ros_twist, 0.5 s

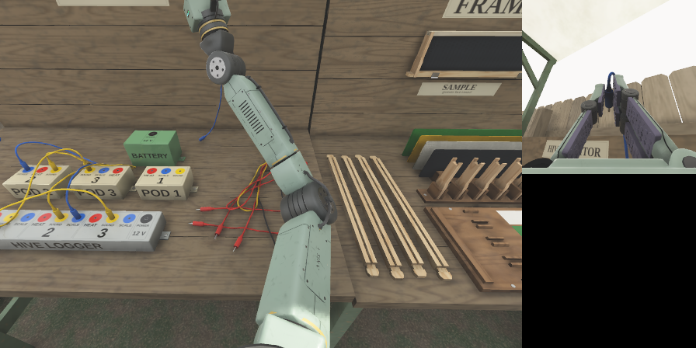R 911 156 548, 48 32 82, 50 -86 4, 11. Base. Head 0 40. Camera 241 0 500, 76 0 -64, 0 -100 0

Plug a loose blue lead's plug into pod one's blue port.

twist: {linear: {x: -0.064, y: 0.047, z: -0.091}, angular: {x: -0.56, y: 0.36, z: 0.19}}
gripper: {position: 0.000}
cmd_vel: {linear: {x: 0.000, y: 0.000}, angular: {z: 0.000}}
head: {pan: 0.00, tilt: 0.00}
